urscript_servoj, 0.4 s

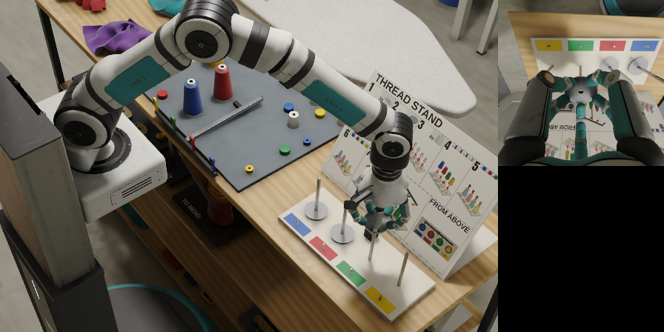R joints 47 40 86 0 54 -85, 472 -444 1006, 0 0 -100, 79 62 0, 41, tips 0 -27 145, 27 -12 146, 16 23 146, -18 24 146, -28 -8 146. Torso joints 751. Base. Camera -341 -1071 2259, 41 54 -74, 80 -60 0
servoj([0.8227, 0.6918, 1.5096, -0.0013, 0.9380, -1.4899])
rq_move(189)
set_thumb([0.000, -0.027, 0.145])
set_index([0.027, -0.012, 0.146])
set_middle([0.016, 0.023, 0.146])
set_ring([-0.018, 0.024, 0.146])
set_little([-0.028, -0.008, 0.146])
set_torso([0.751])
set_base([0.000, 0.000, 0.0000])

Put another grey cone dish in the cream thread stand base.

servoj([0.8229, 0.7433, 1.5167, -0.0014, 0.8794, -1.4900])
rq_move(213)
set_thumb([0.000, -0.014, 0.139])
set_index([0.008, -0.002, 0.136])
set_middle([0.004, 0.006, 0.136])
set_ring([-0.004, 0.006, 0.135])
set_little([-0.008, -0.003, 0.136])
set_base([0.000, 0.000, 0.0001])
